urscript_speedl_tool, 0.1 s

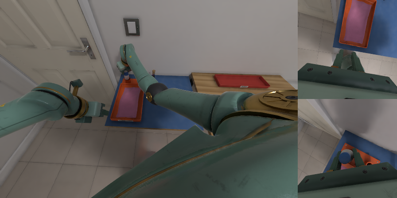R -168 458 579, -29 88 37, 80 1 60, 33. L -203 386 207, 15 92 36, 99 -13 -8, 26. Base. Camera 558, 0 81 59, 100 0 0

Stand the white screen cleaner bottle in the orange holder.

speedl(in_tool([-0.031, 0.003, 0.054, 0.00, 0.00, 0.00]), a=5) # right
rq_move(201) # right
speedl(in_tool([0.000, 0.000, 0.000, 0.00, 0.00, 0.00]), a=5) # left
rq_move(195) # left
set_base([0.000, 0.000, 0.00])
